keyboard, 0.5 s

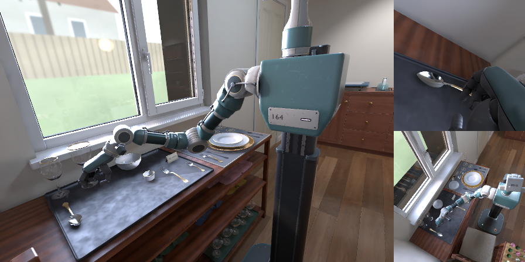R -411 394 604, -13 99 -6, -87 -14 -46, 12, tips 17 28 106, 18 65 107, 6 44 74, -10 40 66, -22 39 59. Base. Camera 1245, -2 31 95, 100 7 0

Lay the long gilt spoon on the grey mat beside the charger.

> a75 f25 s41 i2 q12 l3 x1 ring 0 0 1
